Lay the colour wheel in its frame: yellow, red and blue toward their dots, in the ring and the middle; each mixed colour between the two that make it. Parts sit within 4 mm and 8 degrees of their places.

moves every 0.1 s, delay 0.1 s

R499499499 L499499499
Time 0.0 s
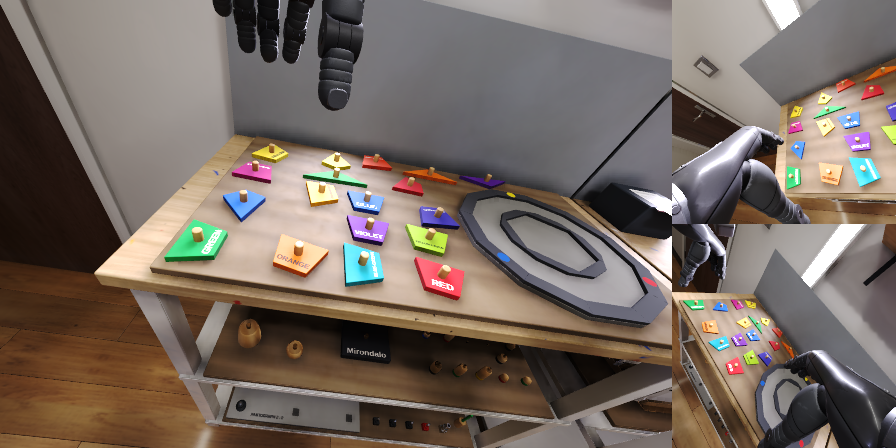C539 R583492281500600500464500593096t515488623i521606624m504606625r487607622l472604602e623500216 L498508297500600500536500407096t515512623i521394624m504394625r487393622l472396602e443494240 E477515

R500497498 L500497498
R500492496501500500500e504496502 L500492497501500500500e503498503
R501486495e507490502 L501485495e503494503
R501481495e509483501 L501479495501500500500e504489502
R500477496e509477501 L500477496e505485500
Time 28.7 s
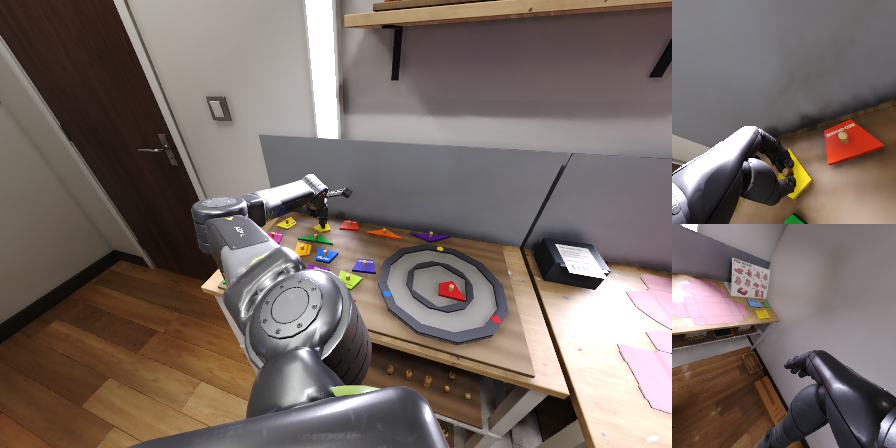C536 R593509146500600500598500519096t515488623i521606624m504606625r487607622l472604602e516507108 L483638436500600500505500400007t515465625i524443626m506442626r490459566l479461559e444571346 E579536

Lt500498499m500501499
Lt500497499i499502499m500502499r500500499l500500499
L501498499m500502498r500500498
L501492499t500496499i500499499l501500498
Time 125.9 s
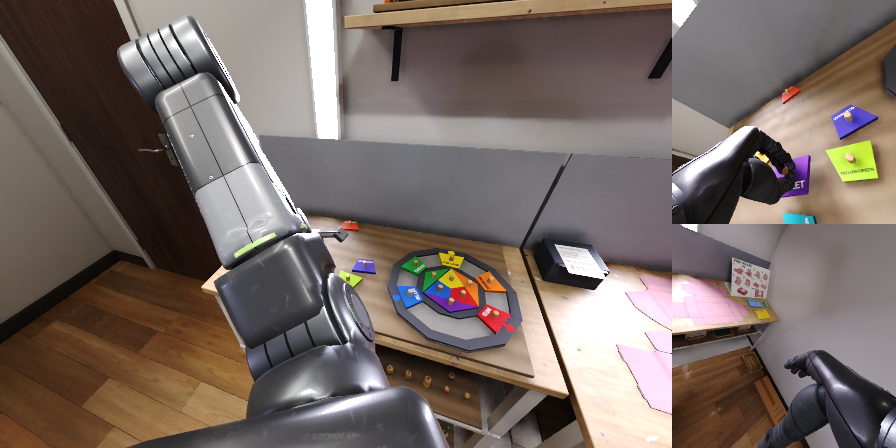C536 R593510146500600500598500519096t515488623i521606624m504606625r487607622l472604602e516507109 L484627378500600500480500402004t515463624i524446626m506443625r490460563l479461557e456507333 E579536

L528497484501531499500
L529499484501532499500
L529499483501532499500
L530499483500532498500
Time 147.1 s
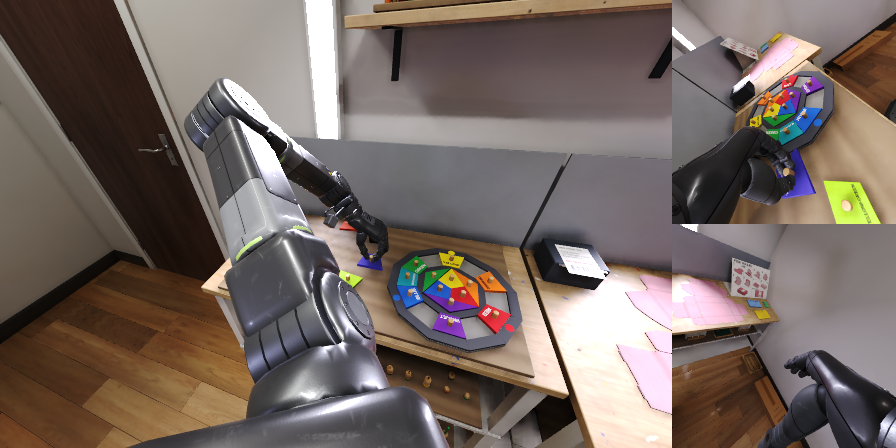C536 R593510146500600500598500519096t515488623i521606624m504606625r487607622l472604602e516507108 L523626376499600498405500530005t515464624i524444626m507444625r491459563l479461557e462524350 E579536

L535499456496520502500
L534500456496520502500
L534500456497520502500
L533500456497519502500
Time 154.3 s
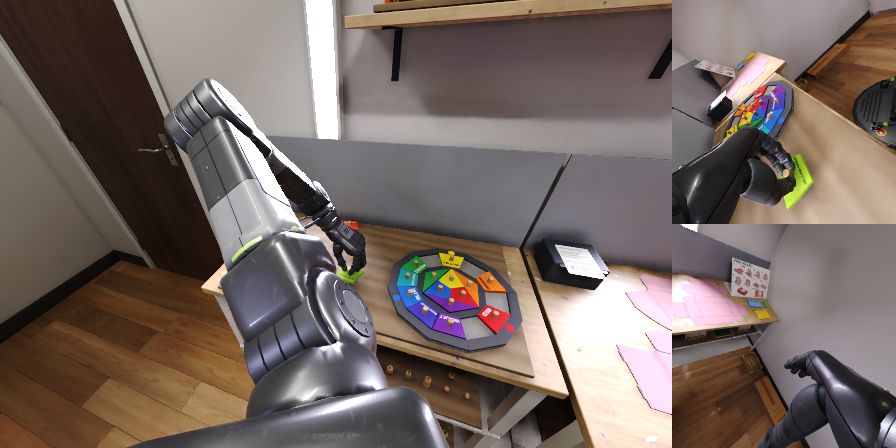C536 R593510146500600500598500519096t515488623i521606624m504606625r487607622l472604602e516508108 L506629373500600500410500543005t515466624i524447625m506445625r490459563l478461557e456523346 E579536

L546491510503487499500
L552497512503486499500
L554499513503485499500
L555500513503484499500
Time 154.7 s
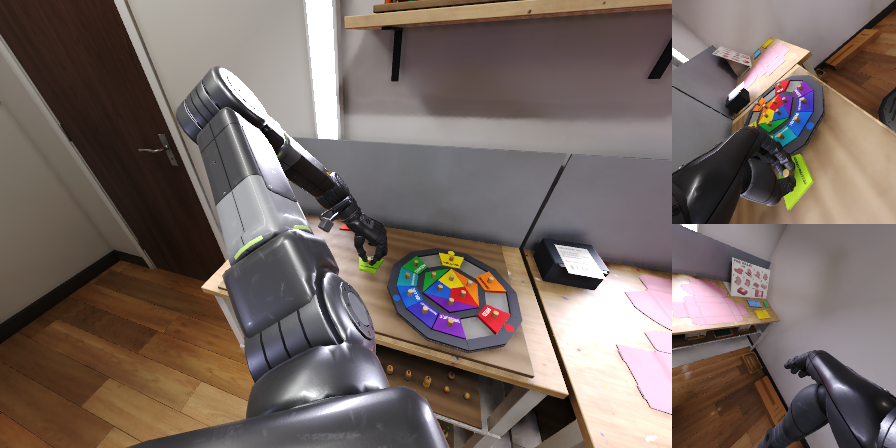C536 R593510146500600500598500519096t515488623i521606624m504606625r487607622l472604602e516508108 L525626377501600504404500526005t515466624i524447625m506445625r490459563l478461557e464523349 E579536

L554499513503484499500
L555499513503484499500
L555498513504484500500
L554499512504485500500
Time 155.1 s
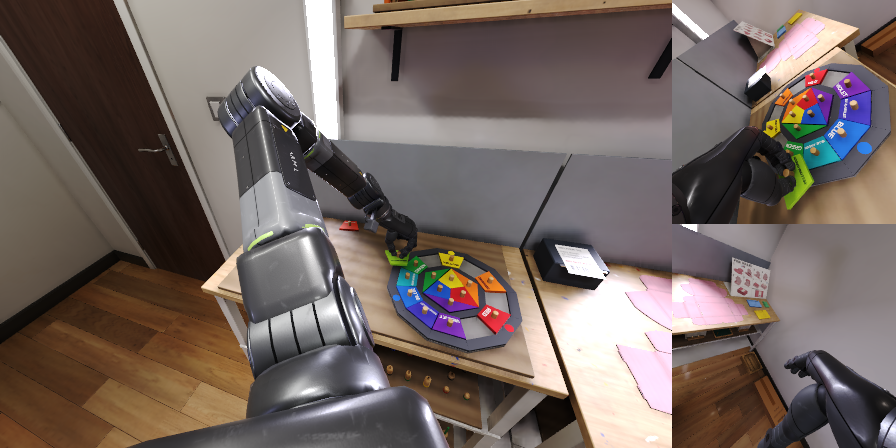C536 R592510146500600500598500519096t515488623i521606624m504606625r487607622l472604602e516508108 L546626382500600507400500504005t515466624i524447625m506445625r490459563l478461557e479523354 E579536

L550501512504486500500
L543505510503488499500
L529511507502492499500
L516515504501495499500
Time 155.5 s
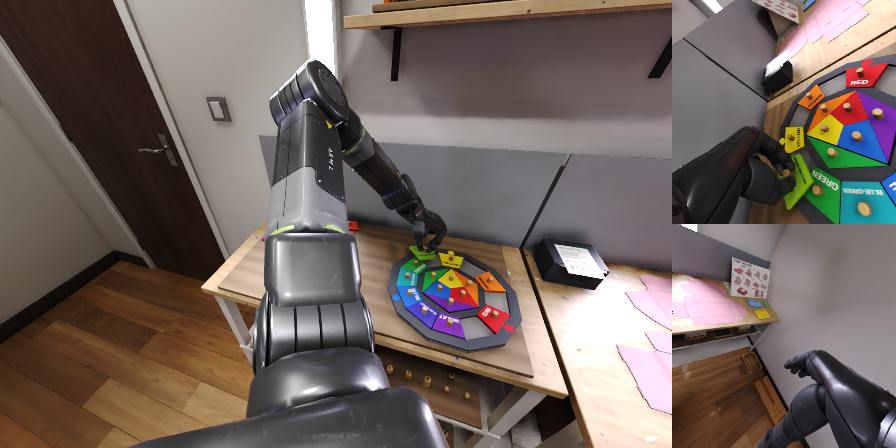C536 R592510146500600500598500519096t515488623i521606624m504606625r487607622l472604602e515508108 L564627387498599511401500486005t515466624i524447625m506445625r490459563l478461557e495523356 E579536

L506511502
hold
hold
L501499499
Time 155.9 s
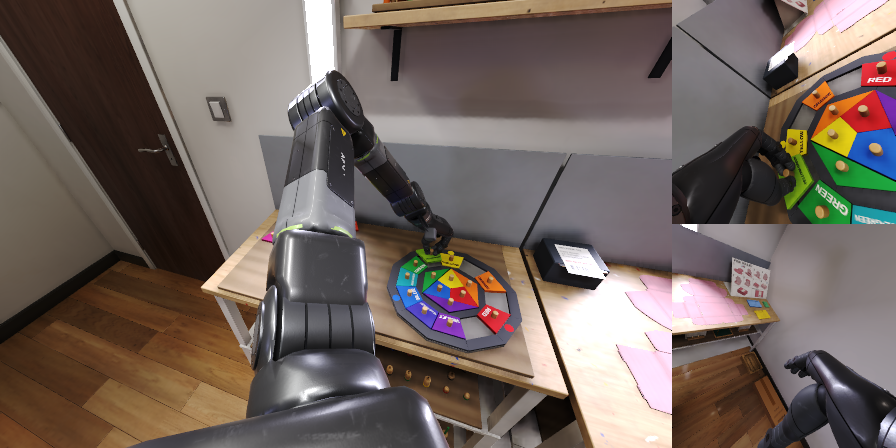C536 R592510146500600500598500519096t515488623i521606624m504606625r487607622l472604602e515508108 L567631388498599512401500483005t515466624i524447625m506445625r490459563l478461557e497526357 E579536

hold
L501501499
L502503500500501501500
L502506500500502501500
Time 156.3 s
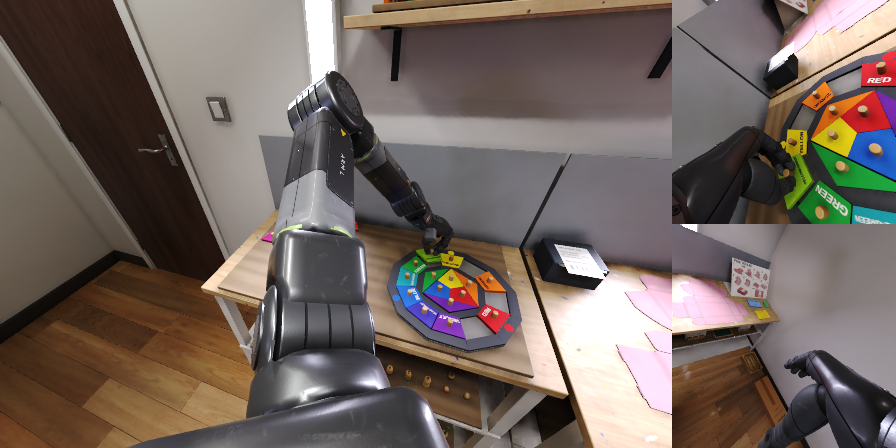C536 R592510146500600500598500519096t515488623i521606624m504606625r487607622l472604602e515508108 L567631387499599512401500483005t515466624i524447625m506445625r490459563l478461557e497526357 E579536

L501507500
L501507498
L502503496
L501501495499500500500
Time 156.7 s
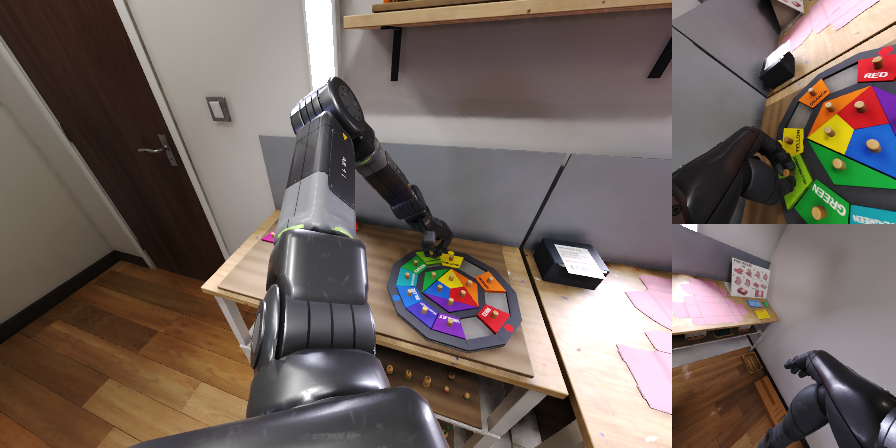C536 R592510146500600500598500519096t515488623i521606624m504606625r487607622l472604602e515508108 L567634387498599512401500485005t515466624i524447625m506445625r490459563l478461557e498528358 E579536

L501500496498500500500
L501501499495500499500
L500503502491500498500
L500503504490500498500
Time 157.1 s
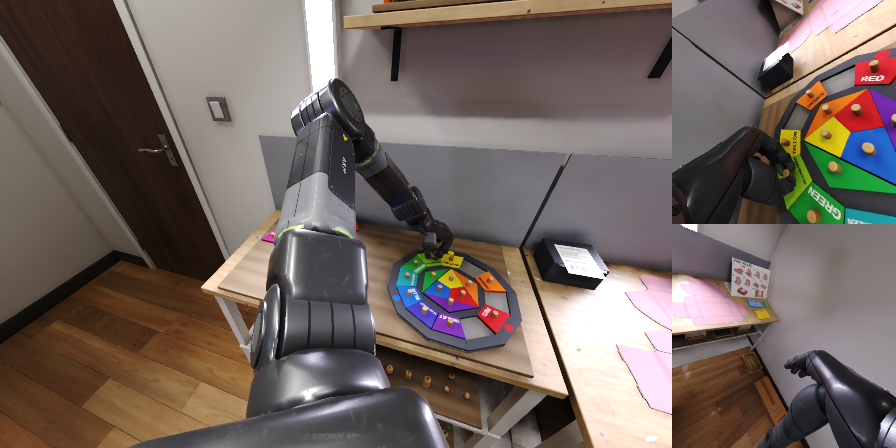C536 R592510146500600500598500519096t515488623i521606624m504606625r487607622l472604602e515508108 L567635386499600507401500485005t515466624i524447625m506445625r490459563l478461557e497530359 E579536

hold
L500500500498500500500
hold
L501499499
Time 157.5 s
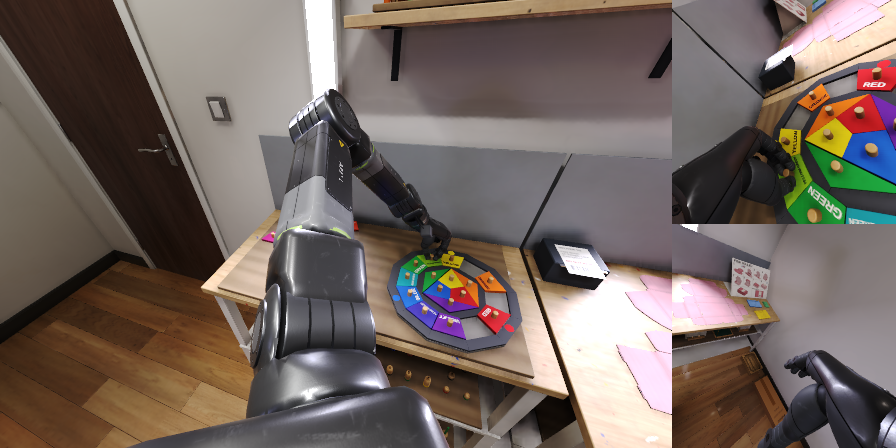C536 R592510146500600500598500519096t515488623i521606624m504606625r487607622l472604602e515508108 L567636387500600499401500485005t515466624i524447625m506445625r490459563l478461557e496532359 E579536

Li500501500m500501500r500500499
L501501500t500499500r500500499
Lt500501500i500499500m500499500r500500501
Li500498500m500498500r500500501
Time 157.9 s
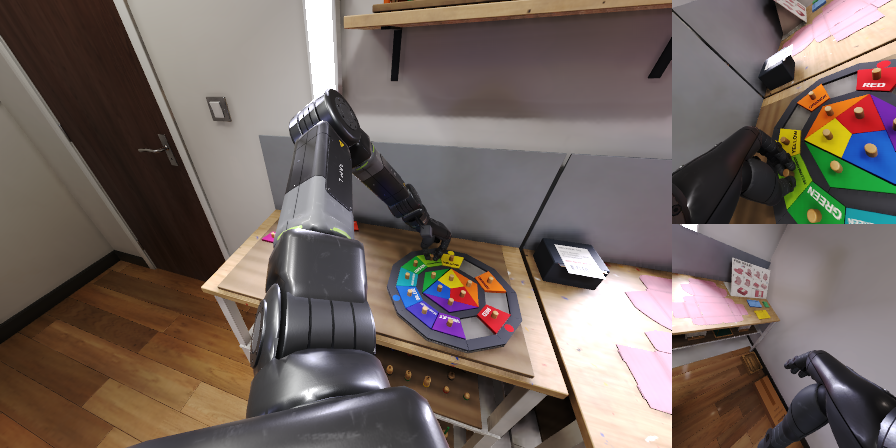C536 R592510146500600500598500519096t515488623i521606624m504606625r487607622l472604602e515508108 L567636387500600499401500485005t515466625i524447626m506445625r490459563l478461557e496532360 E579536

L501497500t500502500i500497500m500497500
L501491500t500503500i500497500m500497500
L500483500t500506500i500493500m500494500
L494481504t500508500i500488500m500490500r500500501l500500501
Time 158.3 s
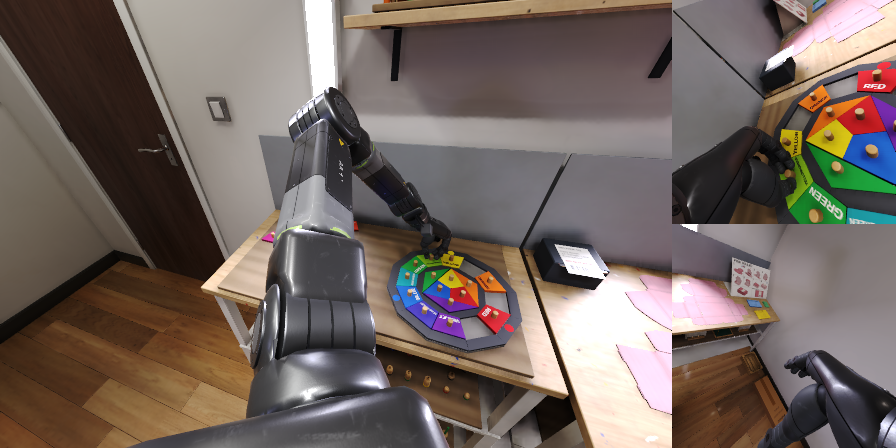C536 R592510146500600500598500519096t515488623i521606624m504606625r487607622l472604602e515508108 L567633387500600500401500485013t515470625i524442626m506440625r490459564l478461557e496530359 E579536

L487481511501500500500t500505500m500492500r500500502l500500502
L473487523503500499500t500502500e475499499
L462493532504500499500l501500501e467505500
L455499536504500499500e466511501
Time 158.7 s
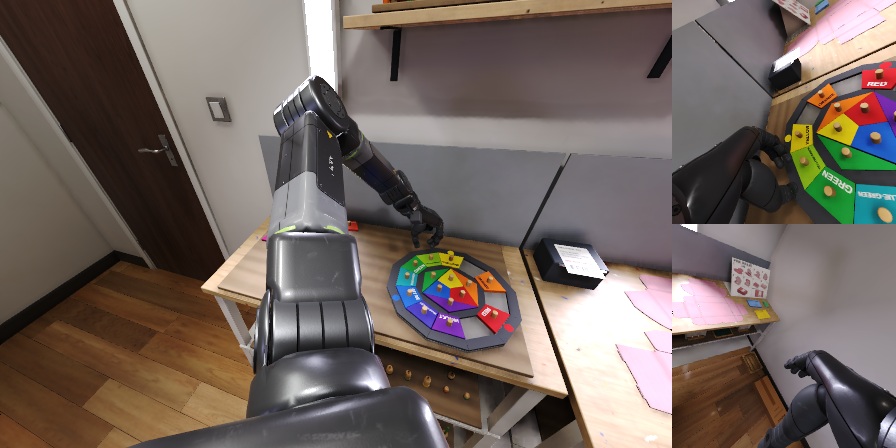C536 R592510146500600500598500519096t515488623i521606624m504606625r487607622l472604602e515508108 L557627395501600503401502485027t515474625i524432626m506433625r490459565l478461559e487528358 E579536

L454499538504500499500
L454500538504500499500
L455500538504500499500
L455499538504500499500
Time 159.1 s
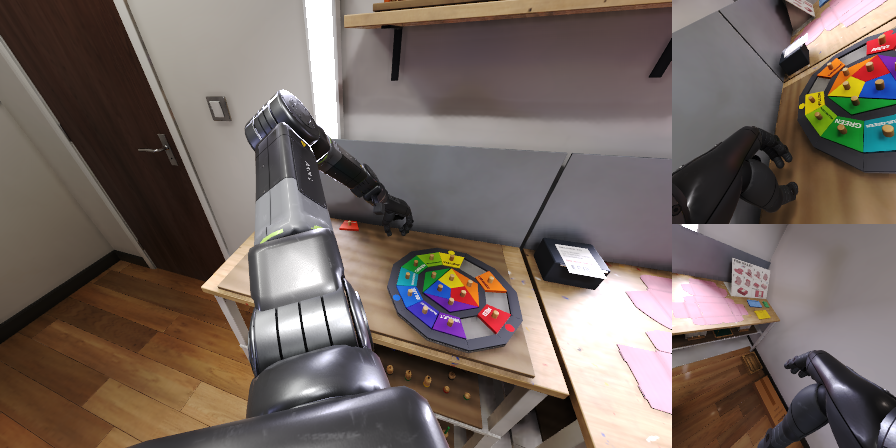C536 R592509146500600500598500519096t515488623i521606624m504606625r487607622l472604602e516507108 L539627411504600508401505485027t515474625i524432626m506432625r490459565l479461559e476533358 E579536

L455499537504500499500
L454499538505499500500
L455500536505499500500
L458504534504500499500
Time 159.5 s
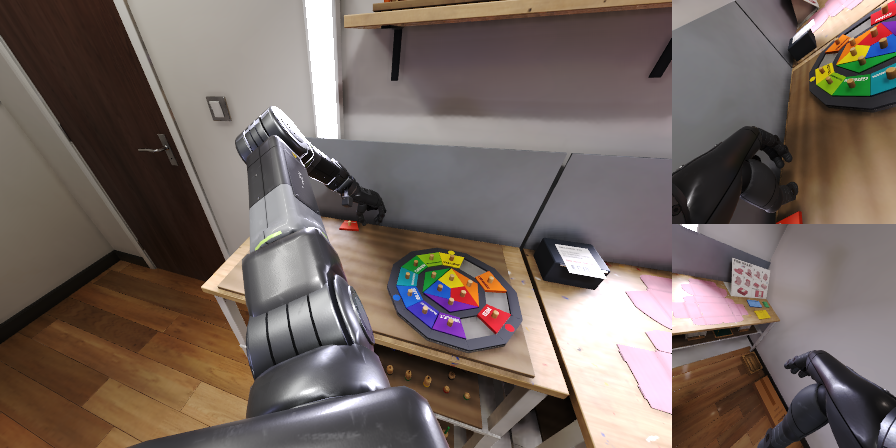C536 R592509146500600500598500519096t515488623i521606624m504606625r487607622l472604602e516507108 L520627426505599514401507485027t515474625i524432626m506432625r490459565l479461559e472539358 E579536

L463509531503500499500
L473512523503500500500
L483511515
L493506507
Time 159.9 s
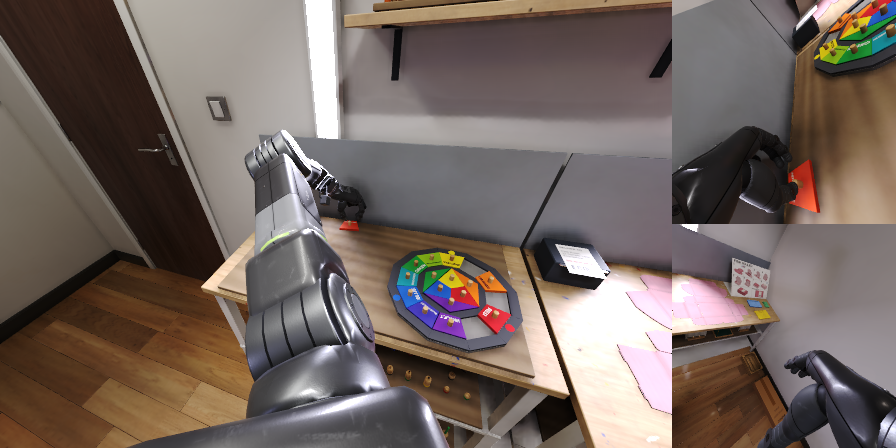C536 R592509146500600500598500519096t515488623i521606624m504606625r487607622l472604602e516507108 L508632436506598517401509486027t515474625i524432626m506432625r490459565l479461559e474549361 E579536

L498501502
hold
hold
hold
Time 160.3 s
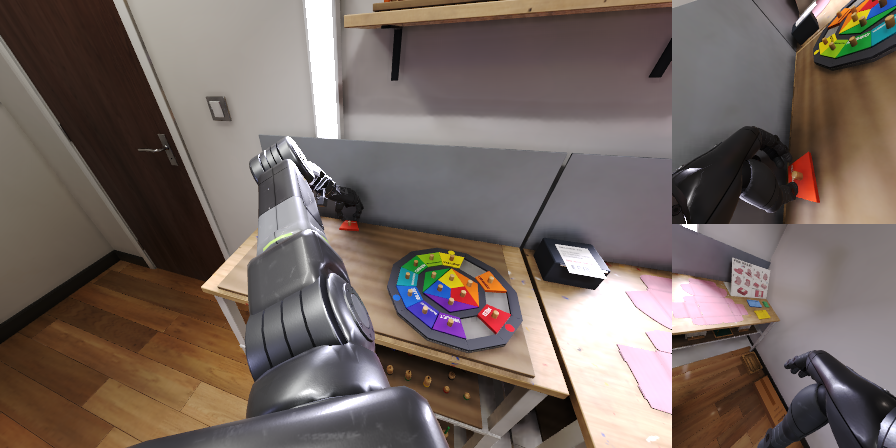C536 R592509146500600500598500519096t515488623i521606624m504606625r487607622l472604602e516508108 L508632437506598518401509486027t515474625i524432626m506432625r490459565l479461559e474551361 E579536

hold
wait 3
L501504498t500494500i500506500m500505500
L501510498
L501511498t500494500i499506500m500505500
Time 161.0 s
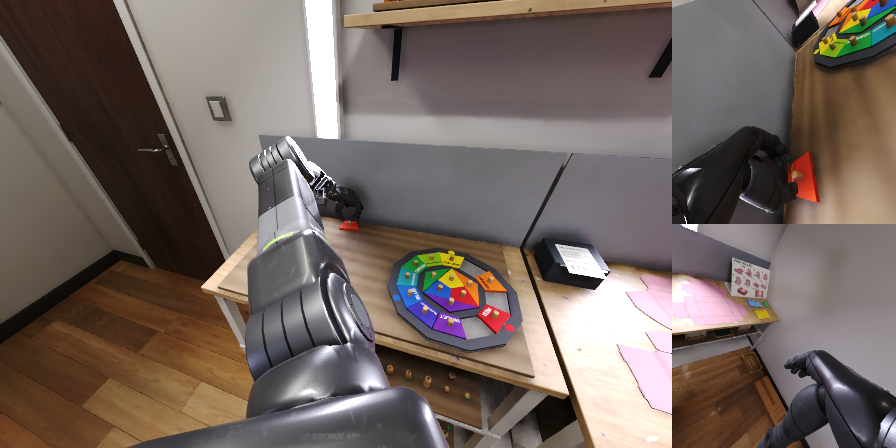C536 R592509146500600500598500519096t515488623i521606624m504606625r487607622l472604602e516507108 L507634437506598518401509485022t515472625i524435626m506435626r490459565l479461559e475552361 E579536

L501507500t500495500i499506500m500505500
Lt500495500i500506500m500505500
L501500499t500495500i500506500m500505500
Lt500495500i500507500m500506500
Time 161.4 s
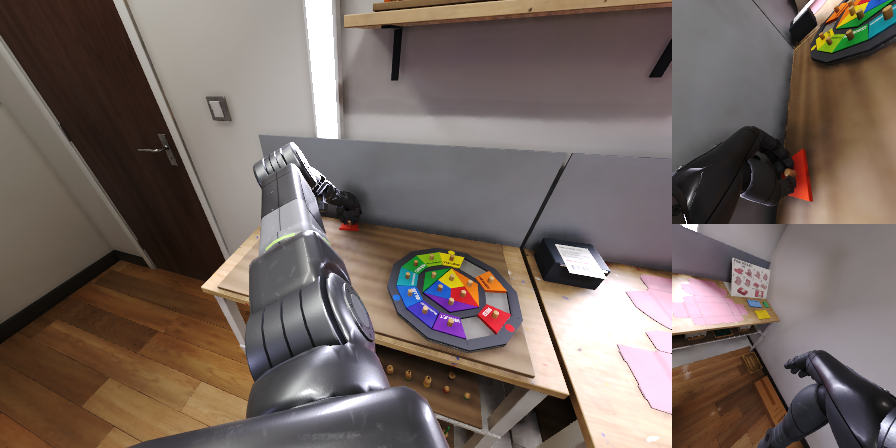C536 R592509146500600500598500519096t515488623i521606624m504606625r487607622l472604602e516507108 L507637437506598518401509486008t515465625i524442626m506441626r490459565l479461559e475553361 E579536

Li500507500m500506500
Lt500496499i499503499m500502499
L501498499r500500499l500500499
L501493499t501496498r500500498l500500498
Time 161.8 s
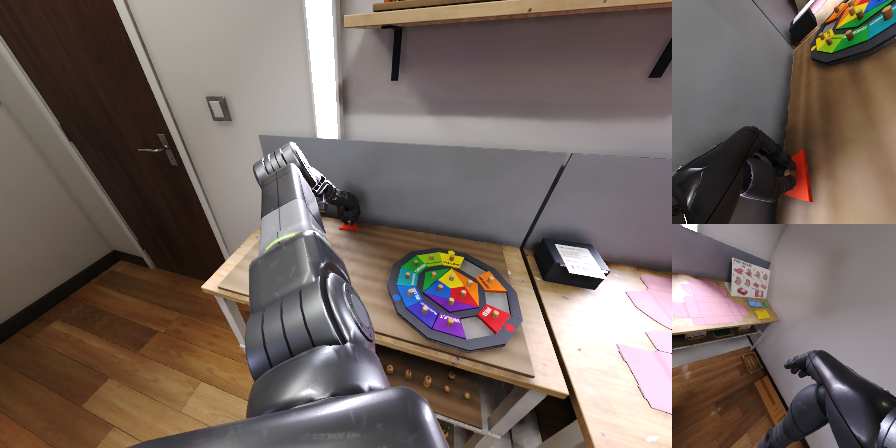C536 R592509146500600500598500519096t515488623i521606624m504606625r487607622l472604602e516507108 L507637437506598518401509486004t515464625i524446626m506444626r490459565l479461559e475553362 E579536

L502486499i500501499
L505477496500498500500r500500498
L510473490500496500500
L519476482499492500500
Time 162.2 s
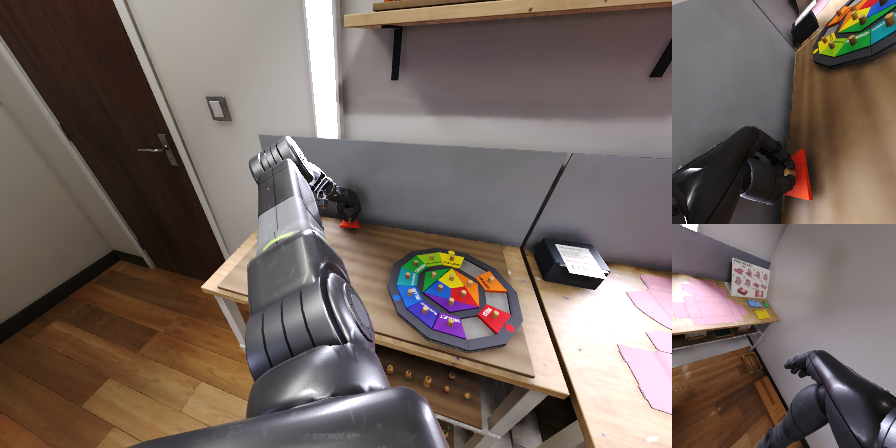C536 R592509146500600500598500519096t515488623i521606624m504606625r487607622l472604602e516507108 L508631436506598518402509484005t515464624i524445626m506443626r490459563l479461557e472545360 E579536

L529484473498488500500
L537492465498485500500
L541496461498483500500
L543499459497483500500
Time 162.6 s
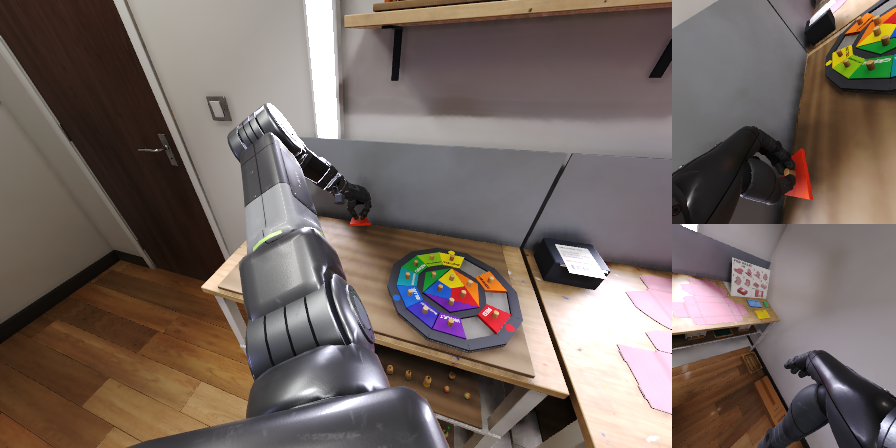C536 R592509146500600500598500519096t515488623i521606624m504606625r487607622l472604602e516507108 L520625425503599517406508467005t515464624i524445626m506443626r490459563l479461557e471531355 E579536

L544499459497482500500
L543499459498482499500
L543499459498482499500
L543499460498482499500
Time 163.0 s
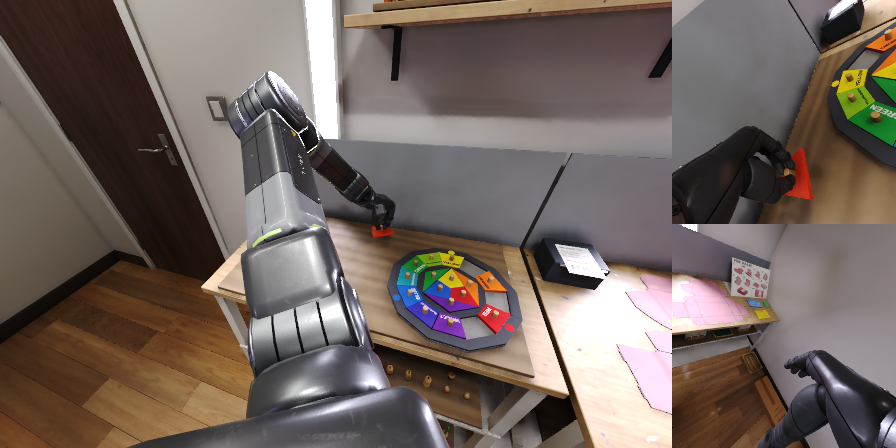C536 R592509146500600500598500519096t515488623i521606624m504606625r487607622l472604602e516507108 L536625408500599513417507445005t515464624i524445626m506443626r490459563l479461557e477523354 E579536

L543500460497482499500
L543499459497482499500e530496502
L542499460498482499500
L543499460498482499500
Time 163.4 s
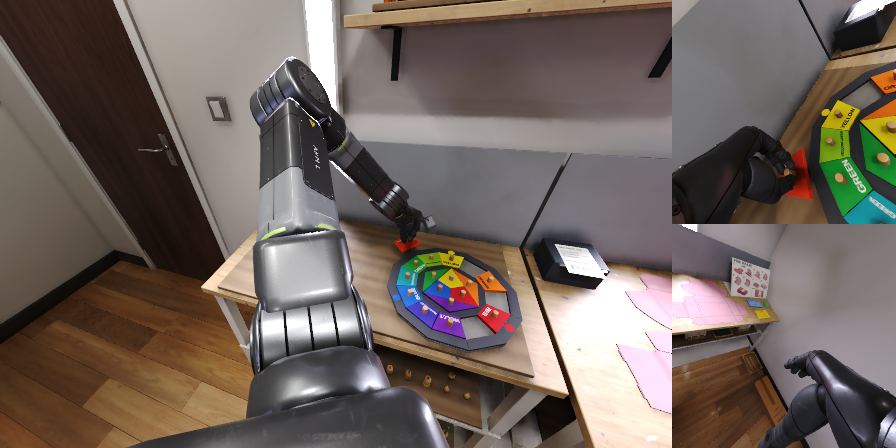C536 R592509146500600500598500519096t515488623i521606624m504606625r487607622l472604602e515507108 L553625392498600509434506425005t515464624i524445626m506443626r490459563l479461557e489521355 E579536

L542500460498483499500e527518509
L542499460498483499500e535517507
L543498460498482498500e544512502
L543498461498482498500e555503493
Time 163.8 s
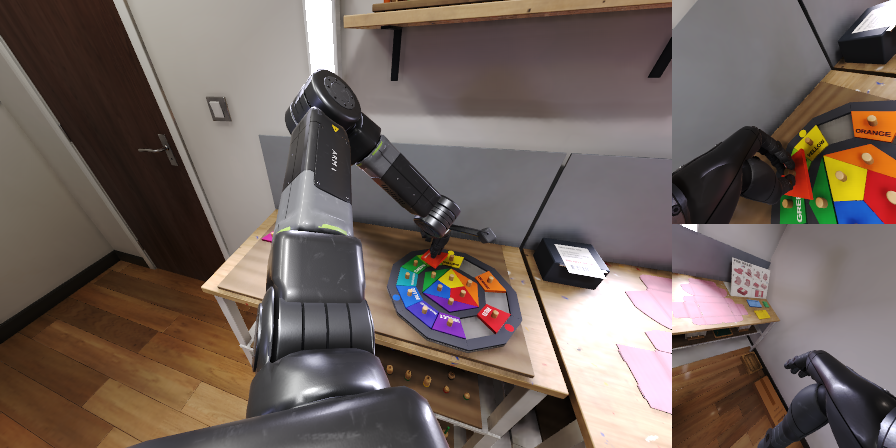C536 R592510146500600500598500519096t515488623i521606624m504606625r487607622l472604602e515508108 L569626376497600506454504411005t515464624i524445626m506443626r490459563l479461557e502527357 E579536

L544499460498482498500
L544499458498482498500
L543500459498483497500
L538502463499484498500
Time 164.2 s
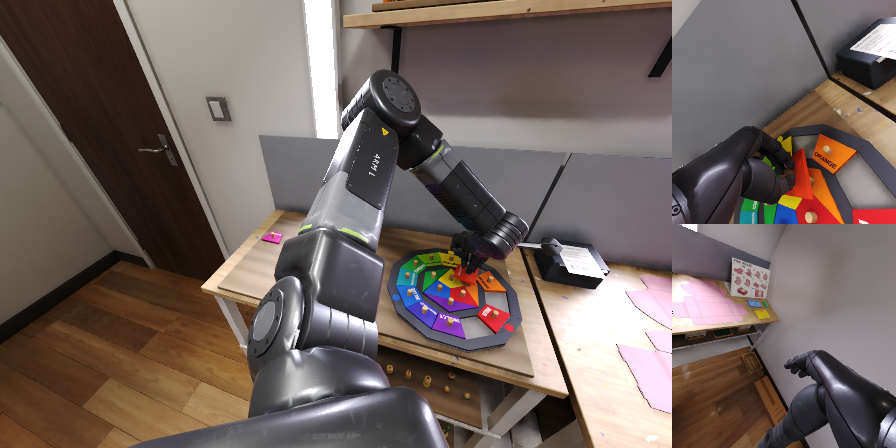C536 R592510146500600500598500519096t515488623i521606624m504606625r487607622l472604602e515507108 L586625360499600503478503402005t515464624i524445626m506443626r490459563l479461557e527526349 E579536

L532505469499487498500e543508478
L521510479499491499500e528516489
L511514489499495499500e516516496
L504511497e508511499
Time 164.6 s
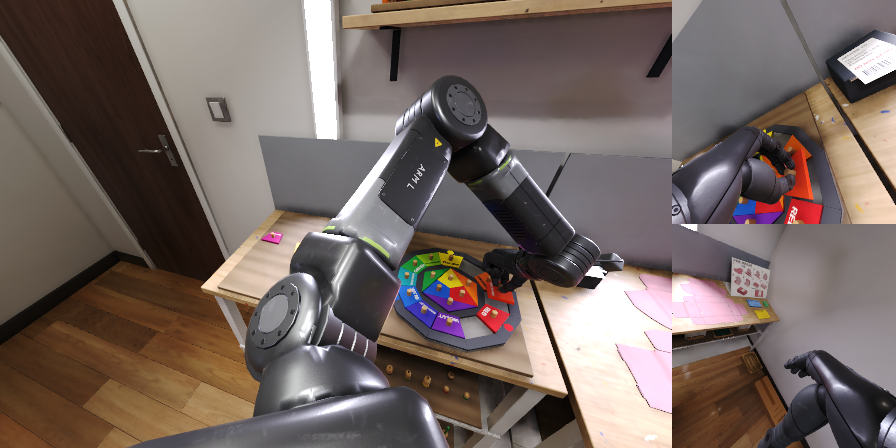C536 R592510146500600500598500519096t515488623i521606624m504606625r487607622l472604602e515508109 L597629349500600502495502400005t515464624i524445626m506443626r490459563l479461557e540531344 E579536

Le502504500
L500499500
hold
hold
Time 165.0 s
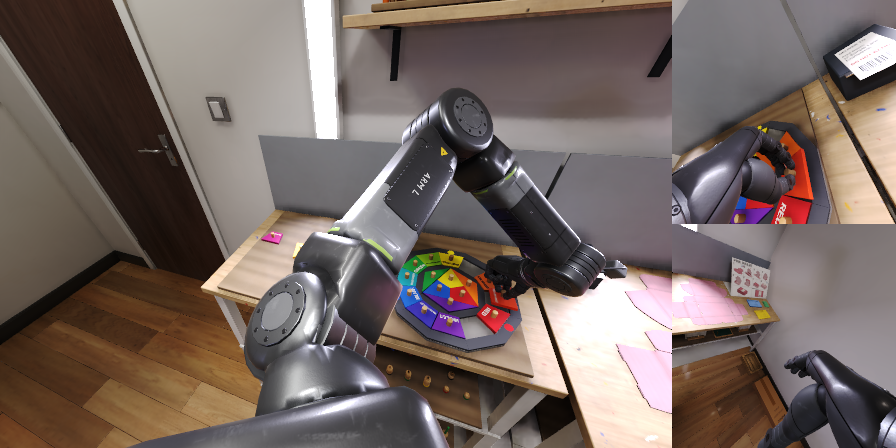C536 R592510146500600500598500519096t515488623i521606624m504606625r487607622l472604602e515507108 L598631348501600502496502400005t515464624i524445626m506443626r490459563l479461557e540532344 E579536

hold
hold
L499500501
hold
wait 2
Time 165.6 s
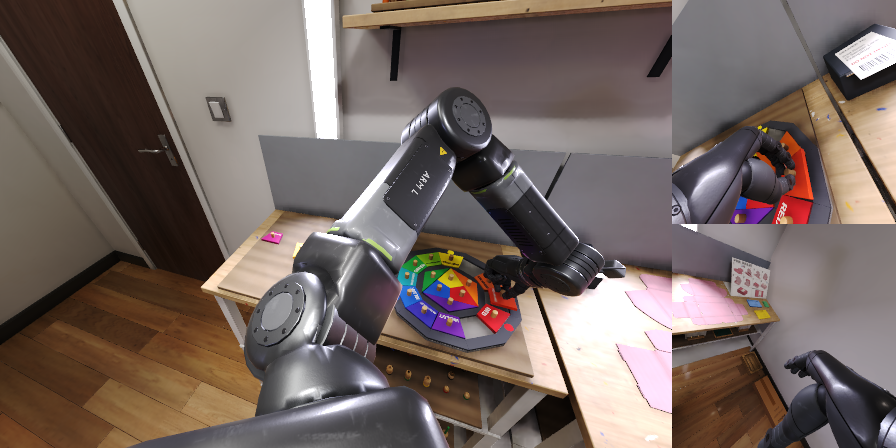C536 R592510146500600500598500519096t515488623i521606624m504606625r487607622l472604602e515507109 L598631348501600502495502400005t515464624i524445626m506443626r490459563l479461557e540532344 E579536

L500500500503503503500
L501501500506505506500
L502503499505505506500
L501503500
L500505500501500500500
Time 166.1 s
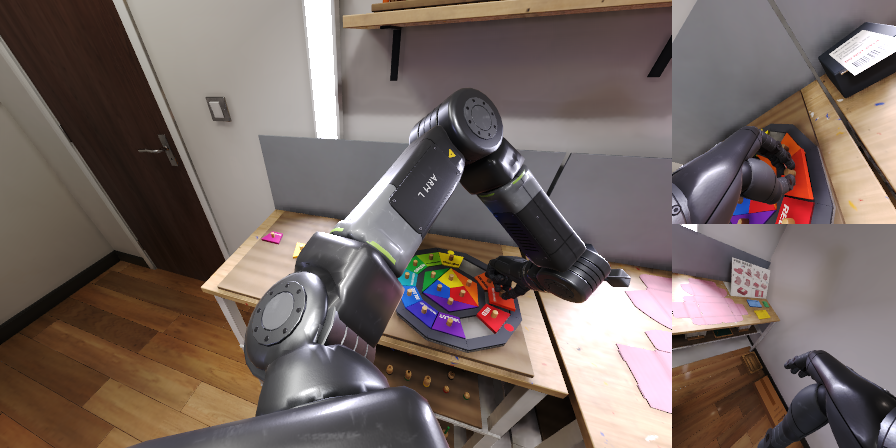C536 R592510146500600500598500519096t515488623i521606624m504606625r487607622l472604602e515507109 L598632348495600507490507401005t515464624i524445626m506443626r490459563l479461557e544532341 E579536

L499506501
L497505501
L496502502
L496500502500500501500
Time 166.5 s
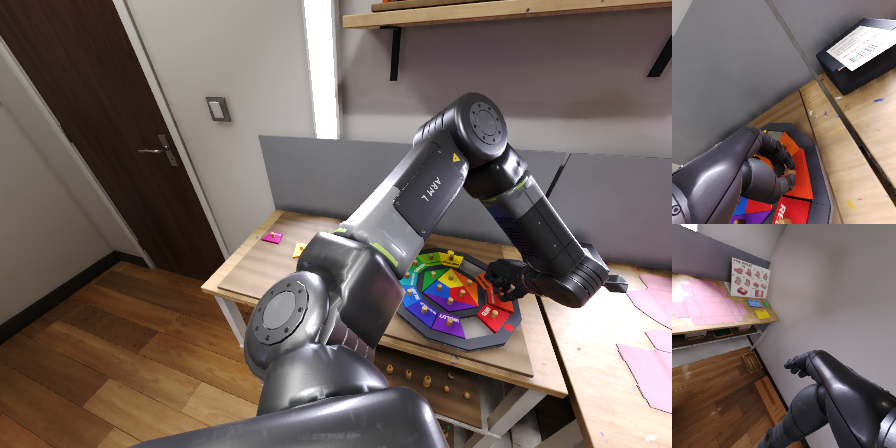C536 R592510146500600500598500519096t515488623i521606624m504606625r487607622l472604602e515507108 L597634348495600508490508401005t515464624i524445626m506443626r490459563l479461557e544533341 E579536

L498500501501500503500
L501502500503500507500e508507496
L504504499504500510500e513514494
L503504499503500508500e509511496
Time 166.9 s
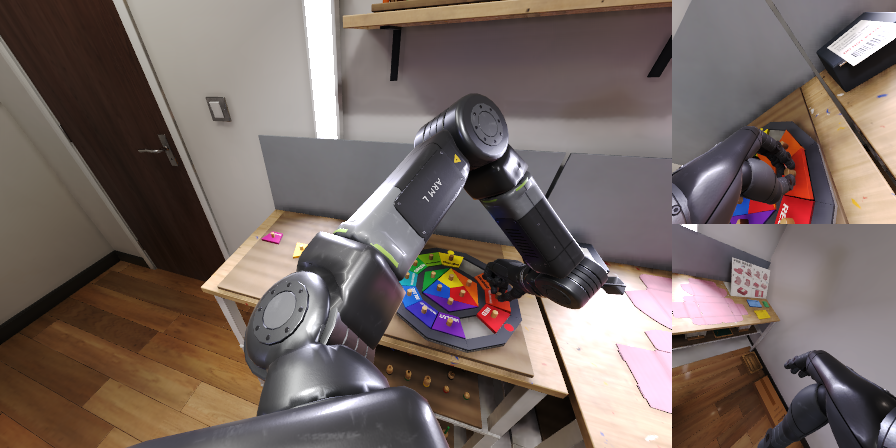C536 R592510146500600500598500519096t515488623i521606624m504606625r487607622l472604602e515508109 L597634349489599511490509401005t515464624i524445626m506443626r490459563l479461557e547536340 E579536

hold
hold
hold
hold
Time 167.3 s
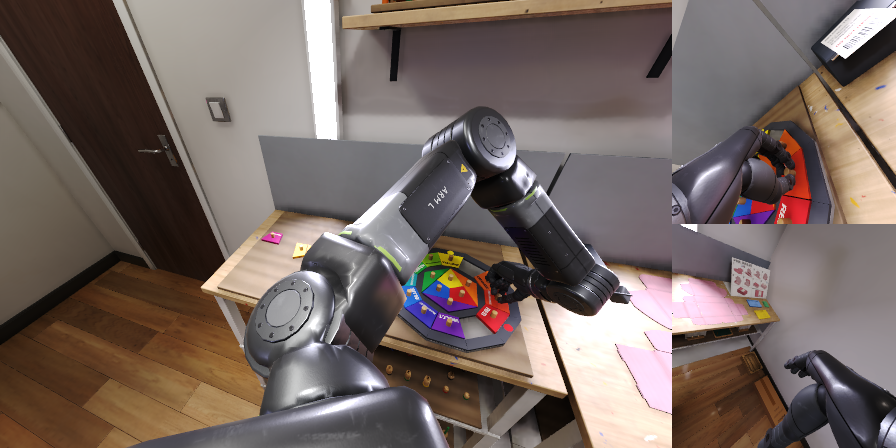C536 R592510146500600500598500519096t515488623i521606624m504606625r487607622l472604602e515508108 L597635349484598512489511401004t515464624i524445626m506443626r490459563l479461557e548538339 E579536

L500501500t500499500
Lt499500500i500501500m500501500
Lt500501500i500499500m500499500
L499498500t500502500i500498500m500498500
L499491501t500502500i500497500m500497500
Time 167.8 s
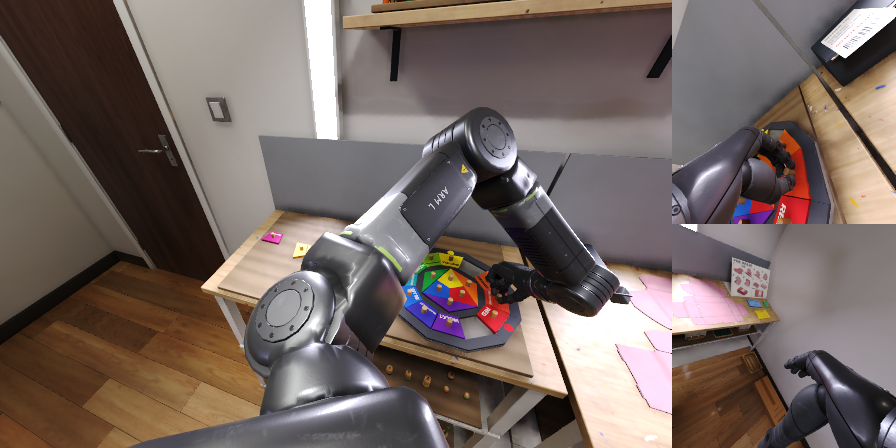C536 R592510146500600500598500519096t515488623i521606624m504606625r487607622l472604602e515508108 L597635349484598512489511401006t515465624i524444626m506443626r490459563l479461557e548538339 E579536

L499483501t500503500i500497500m500497500
L493480504500499500500t500508500i500490500m500492500r500500501l500500501
L484482507499498500500i499490500m500492500r500500502l500500502
L468488514499495499500
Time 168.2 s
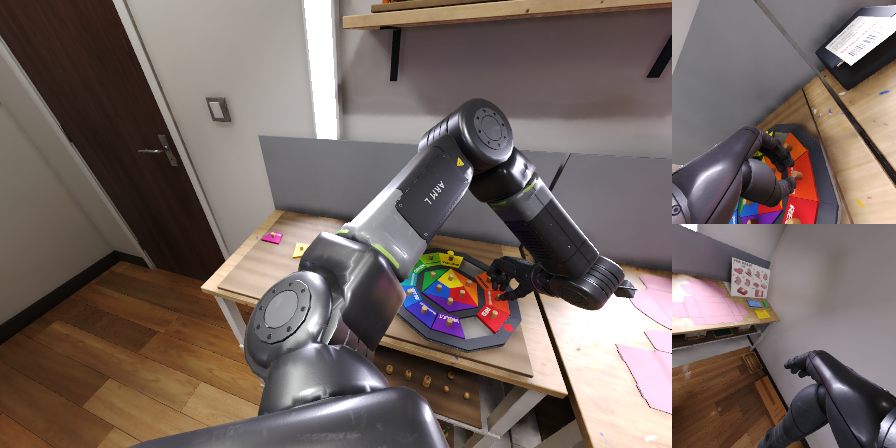C536 R592510146500600500598500519096t515488623i521606624m504606625r487607622l472604602e515508109 L595629349484598512490511401018t515470624i524437626m506437626r490459563l478461558e543533342 E579536

L455494520499493498500r500500502
L447498524499492498500
L447499524498492498500
L447499524499492498500i500501500
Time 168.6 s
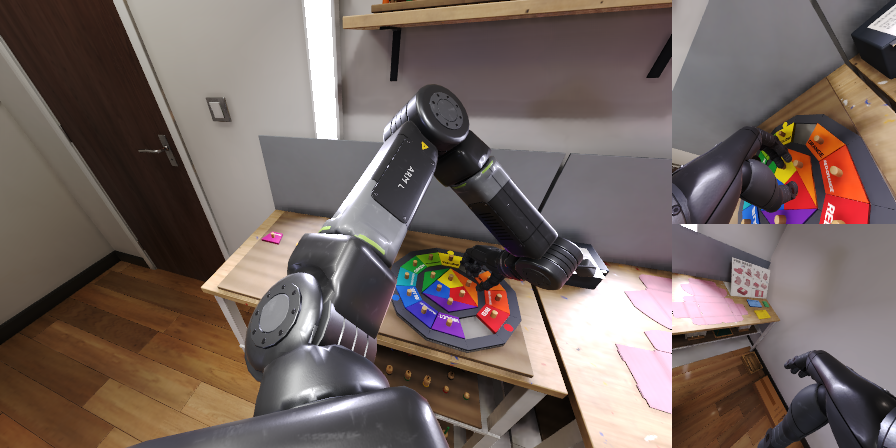C536 R592510146500600500598500519096t515488623i521606624m504606625r487607622l472604602e515508108 L578627357485599509499509400026t515474624i523432626m506432626r490459566l478461559e526531352 E579536

L447499523499492499500
L448499523499492499500
L449499523499492499500
L456500519500494499500e436531514
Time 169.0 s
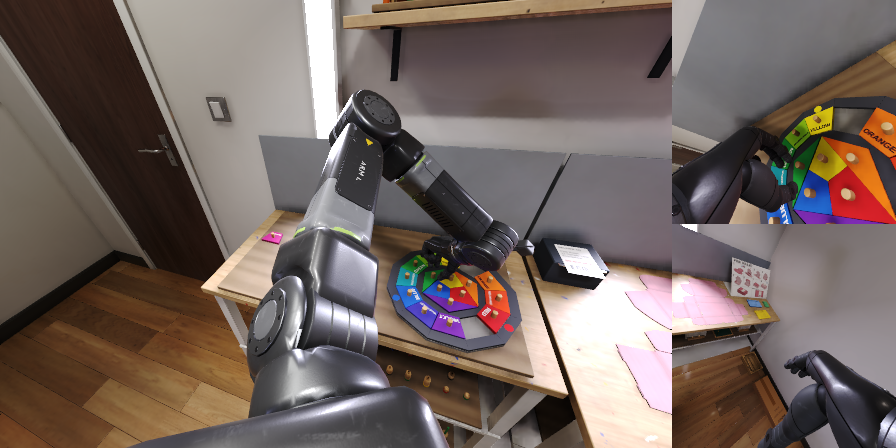C536 R592510146500600500598500519096t515488623i521606624m504606625r487607622l472604602e515508108 L557627366487599506510507401026t515474624i523433626m506432626r490459566l478461559e502536361 E579536

L465501515500495499500e450519507
L471500513500496499500e474491497
L466498516500495499500e485463489
L456498519500493499500e483457485
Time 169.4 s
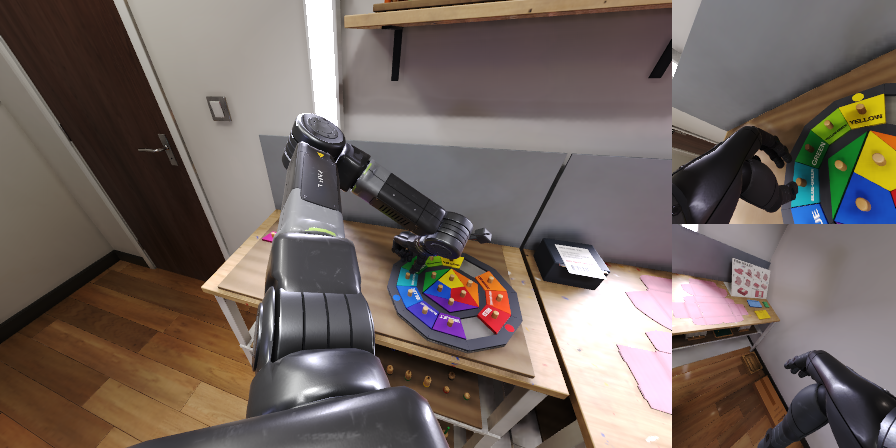C536 R592509146500600500598500519096t515488623i521606624m504606625r487607622l472604602e516508108 L543627372490599504517506402026t515474624i523433626m506432626r490459566l478461559e488536360 E579536

L449498522500491499500
L446499523499491498500
L446500523499492498500
L447499523500492498500
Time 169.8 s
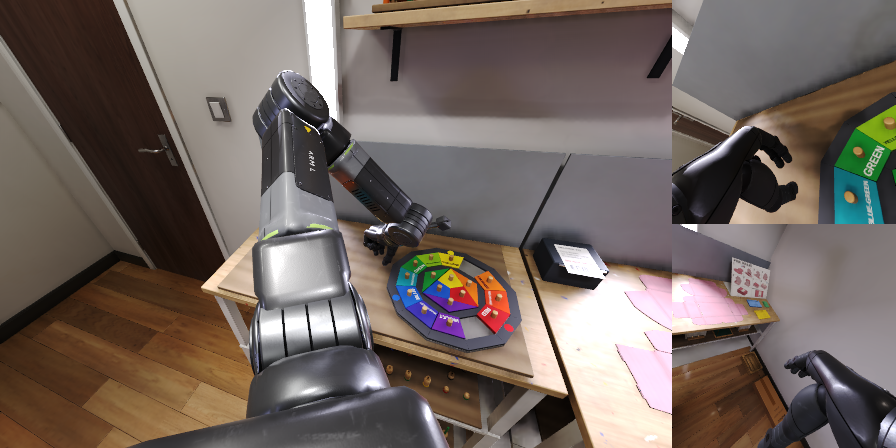C536 R592510146500600500598500519096t515488623i521606624m504606625r487607622l472604602e515508108 L523627381492600502528504404026t515474624i523433626m506432626r490459566l478461559e480520353 E579536

L448499523500492499500
L447499523500492499500
L448499523500492499500
L448499523500492498500
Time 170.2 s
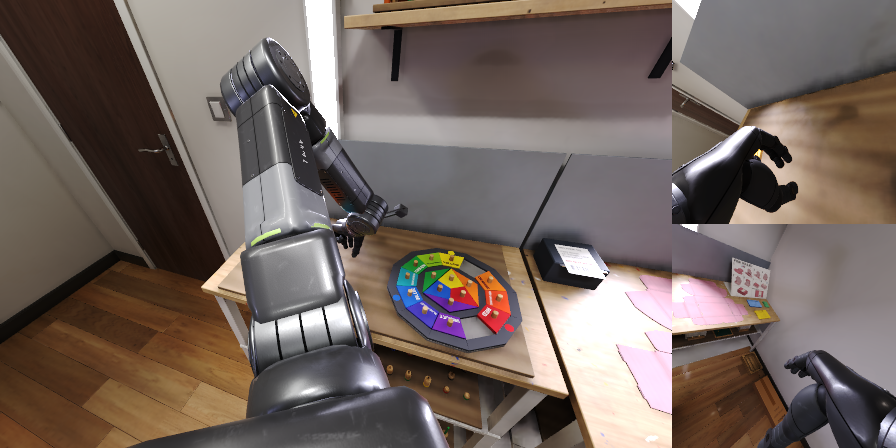C536 R592510146500600500598500519096t515488623i521606624m504606625r487607622l472604602e516508108 L501627391495600501538503408026t515474624i523433626m506432626r490459566l478461559e475513348 E579536

L449499523500492498500
L448499522500492498500
L452502521500493499500
L455508520500493499500e496507504
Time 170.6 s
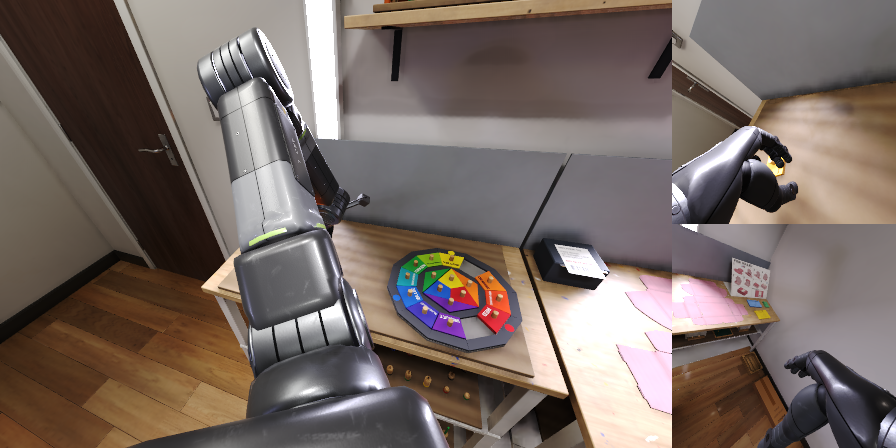C536 R592510146500600500598500519096t515488623i521606624m504606625r487607622l472604602e516508108 L480627400498600500548501412026t515474624i523433626m506432626r490459566l478461559e471512345 E579536

L465513516500495499500e497512507
L475513511500496499500
L487509505
L495503502
